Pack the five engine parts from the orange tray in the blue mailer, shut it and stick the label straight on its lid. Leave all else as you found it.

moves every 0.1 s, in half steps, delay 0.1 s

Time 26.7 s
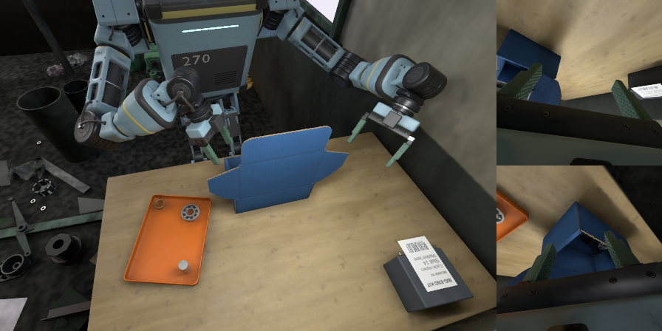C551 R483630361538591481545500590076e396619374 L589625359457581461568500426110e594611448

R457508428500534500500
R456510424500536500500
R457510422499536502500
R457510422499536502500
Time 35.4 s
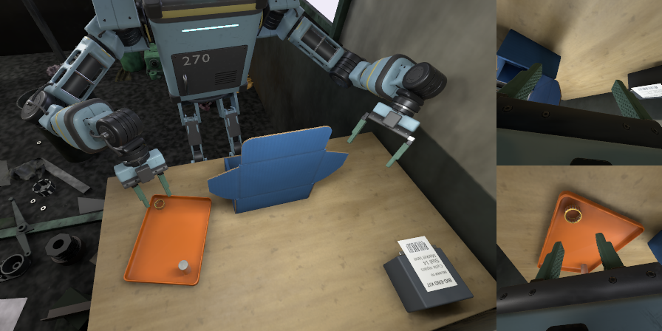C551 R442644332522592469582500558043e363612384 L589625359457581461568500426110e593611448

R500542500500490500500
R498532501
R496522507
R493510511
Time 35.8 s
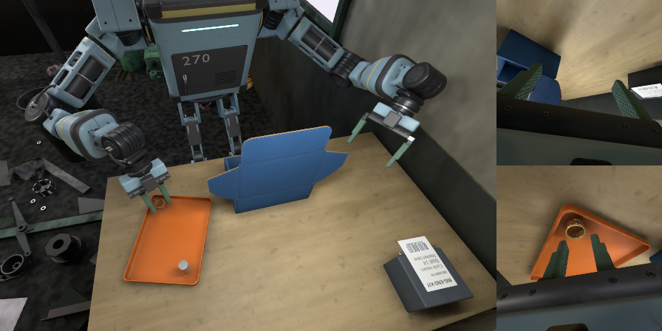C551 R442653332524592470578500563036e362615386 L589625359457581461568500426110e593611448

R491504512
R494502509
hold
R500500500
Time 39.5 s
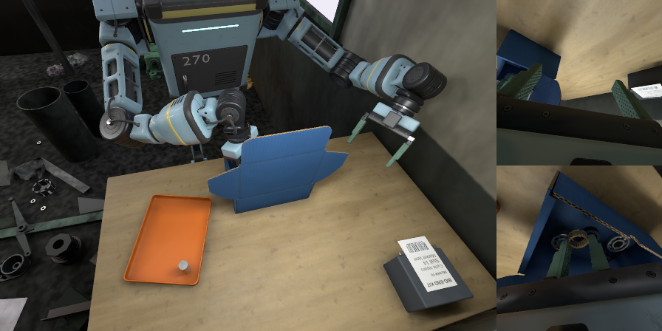C551 R505645356519598489552500586028e421615372 L589625359457582461568500426110e594611448

R498548501
R498530499
R501514498
R500506500
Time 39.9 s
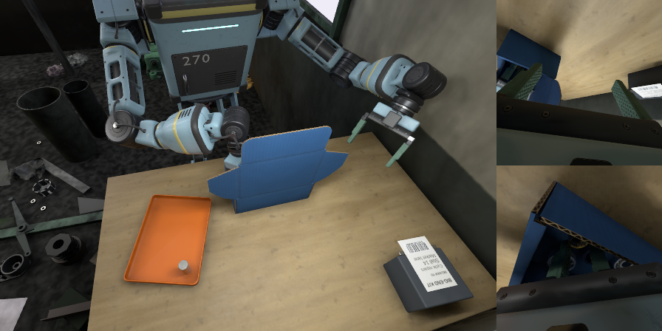C551 R504654357518598490552500586028e420618374 L589625359457581461568500426110e593611448

hold
hold
R500502500500500500512
hold
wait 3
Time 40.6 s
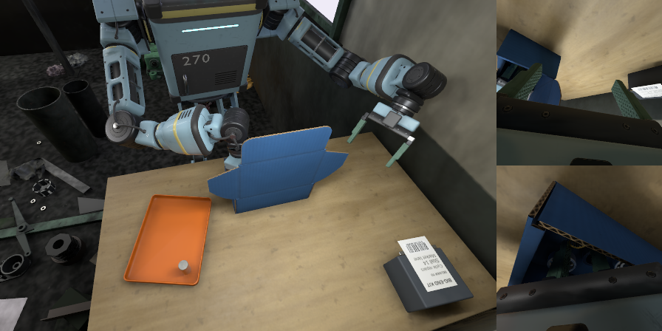C551 R505655357518598489552500586034e420618374 L589625359457581461568500426110e593611448

hold
R500482500
R500454500
R500430500497500495500e498470483
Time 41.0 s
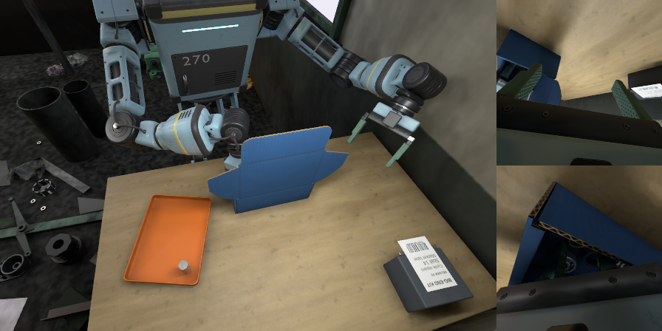C551 R504653357518598489552500586040e420618373 L589625359457581461568500426110e593611448

R501418498492500485500e484472483
R495416495485502477500
R489424489482504474500
R466446472485508477500
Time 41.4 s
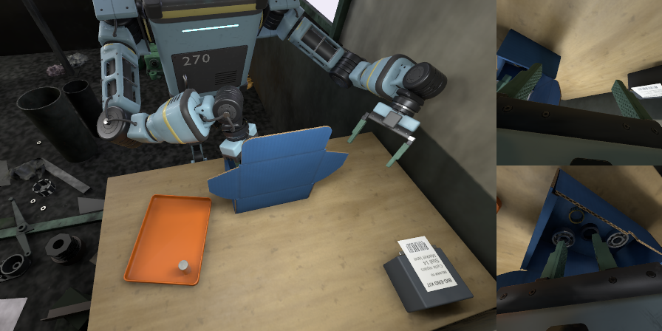C551 R504637356528595483552500585040e417612370 L589624359457581461568500426110e593611448

R439474448493514488500
R421494433499518498500
R416500427500520500500
R416502427500522500500
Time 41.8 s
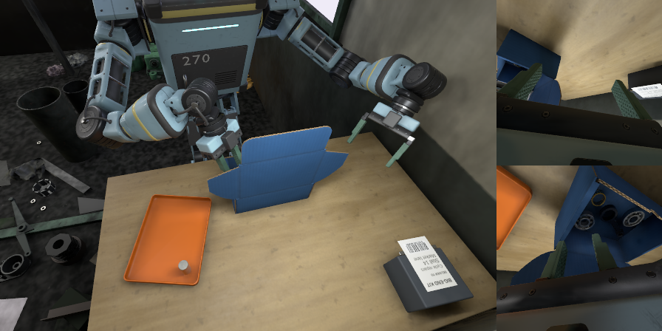C551 R490629344535590473562500579040e400612370 L589625359457581461568500426110e593611448

R416504427499522502500
R420508427499522502500
R422512421502526501500e455488504
R434516414502528501500
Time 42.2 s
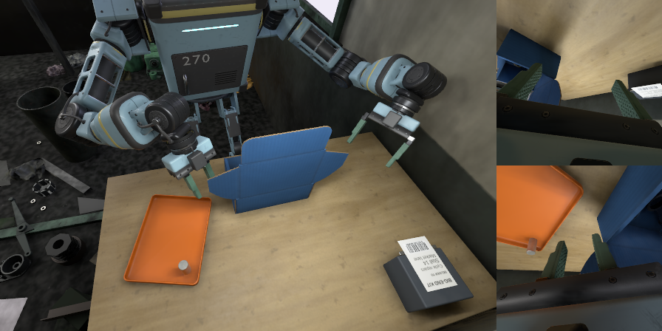C551 R472631328529590468574500567040e388610371 L589625359457581461568500426110e594611448

R455520407499530502500
R475522400499534502500
R493522397500534500500
R500518407499530502500
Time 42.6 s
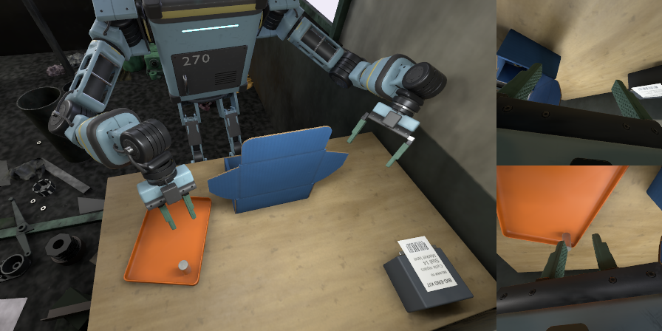C551 R464634309522591464586500550040e391609370 L589624359457581461568500426110e594611448

R503514426499524502500
R506506454498516499500
R505502481
R503500497
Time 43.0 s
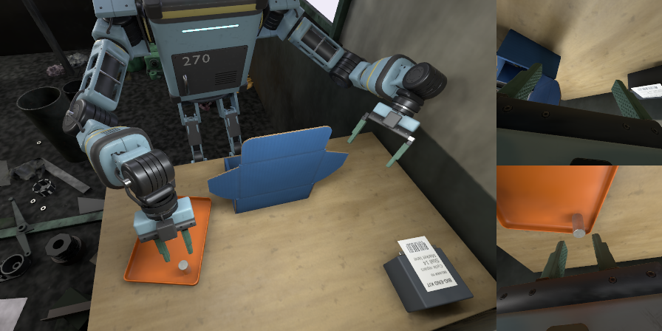C551 R464637293515591461594499534040e402605367 L589625359457582461568500426110e594611448

hold
hold
hold
R504522495500500500507
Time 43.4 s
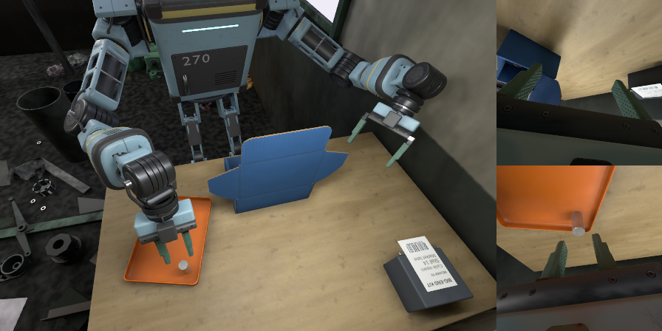C551 R465637292515591460594500533040e402605367 L589625359457581461568500426110e593611448

R505542489
R506550487
R503544488
R502536492
